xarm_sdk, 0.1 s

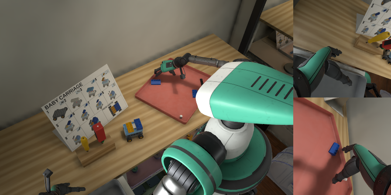R 618 -369 65, 27 -26 -93, 71 71 1, 96, tips 15 -13 123, 24 106 124, 7 106 125, -10 41 66, -21 39 60. L 382 479 151, -20 -74 -64, -77 -29 57, 96, tips 15 12 123, 21 -106 124, 4 -106 125, -13 -107 122, -28 -104 102. Base. Camera -112 535 1225, 45 -45 -77, -71 -70 0
right.set_servo_cartesian([618.5, -369.3, 65.1, 179.6, 22.1, 134.7])
right.set_gripper_position(850)
right.move_thumb(14.9, -12.6, 122.9)
right.move_index(23.8, 105.9, 124.2)
right.move_middle(6.7, 106.5, 125.1)
right.move_ring(-9.9, 40.6, 65.7)
right.move_little(-21.3, 38.7, 59.5)
left.set_servo_cartesian([382.4, 479.0, 150.6, 138.1, -30.7, -44.8])
left.set_gripper_position(850)
left.move_thumb(15.1, 12.0, 123.1)
left.move_index(21.1, -105.7, 124.2)
left.move_middle(4.0, -106.2, 125.3)
left.move_ring(-12.5, -106.9, 121.5)
left.move_little(-28.1, -104.4, 102.2)
base.move(0.0, 0.0, 0.0)

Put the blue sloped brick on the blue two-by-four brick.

right.set_servo_cartesian([618.5, -370.7, 52.8, 180.0, 22.2, 135.0])
right.move_thumb(14.9, -12.6, 123.0)
right.move_index(23.8, 106.0, 124.5)
right.move_middle(6.7, 106.7, 125.1)
right.move_ring(-9.9, 40.4, 65.1)
right.move_little(-20.6, 38.8, 58.9)
left.set_servo_cartesian([382.3, 479.2, 150.5, 138.1, -30.8, -44.8])
left.move_thumb(15.0, 12.0, 123.1)
left.move_index(21.1, -105.6, 124.2)
